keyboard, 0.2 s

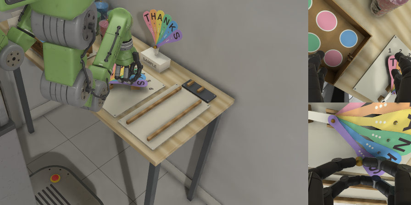R -15 832 1002, 18 98 -11, 53 0 85, 9, tips 18 -13 130, 18 12 130, -18 7 130, -18 -5 130. L -251 759 1188, 21 96 18, 97 -20 -11, 126, tips 18 74 147, 18 -74 147, -18 -74 147, -18 74 147. Base. Camera 1671, 6 68 73, 100 -9 0

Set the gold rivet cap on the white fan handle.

R> a44 f1 q2 x9
